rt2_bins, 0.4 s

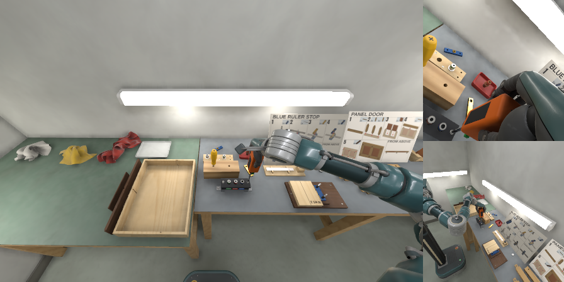R 488 -175 250, 2 -4 -100, 100 1 1, 36, tips 15 21 124, 21 72 125, 4 72 125, -13 69 122, -28 68 109. Base. Head 0 45. Camera 135 -5 712, 70 0 -71, 0 -100 0

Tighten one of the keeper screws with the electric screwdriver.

0 127 128 121 128 127 128 198 128 128 128 128 128 128 128 128 128 128 128 128 128 128 128 128 128 128 128 128
